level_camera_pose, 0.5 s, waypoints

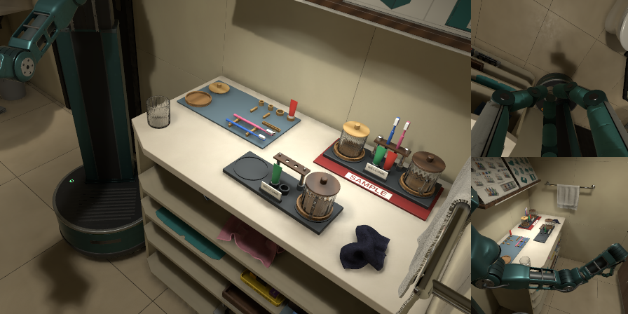R -581 613 775, 0 100 1, -74 0 67, 11, tips 0 -12 151, 12 7 152, -13 7 151. Base. Camera 821, 5 63 77, 100 -8 0
R355653444500600501426500567011t500500500i500500500m500500500 B500500500

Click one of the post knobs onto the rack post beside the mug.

R355653444500600500426500567023t500524485i465483472m534483472 B500500316
